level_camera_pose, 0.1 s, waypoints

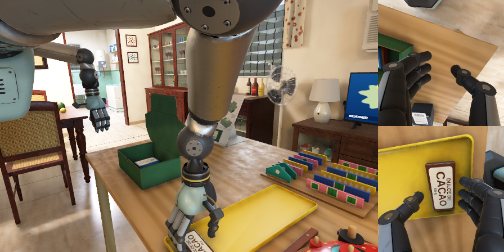R 5 378 426, -1 100 0, -87 -1 -49, 60, tips 0 -40 145, 23 39 146, 0 38 146, -23 39 146. L -424 242 973, 7 100 -5, -74 9 66, 34, tips 0 26 145, 23 -25 147, 0 -25 147, -23 -25 147. Base. Camera 411, -1 25 97, 100 4 0
R501594356499600500413499451060t500500500i500500500m500500500r500500500 L394560493507600495426509566034t500500500i500500500m500500500r500500500 B500500500

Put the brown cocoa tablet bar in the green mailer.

R501598356500600500413500451059t500500501i500499500m500500501r500500501 L394560493508600494425510566033t500499500i500501500m500501500r500501500
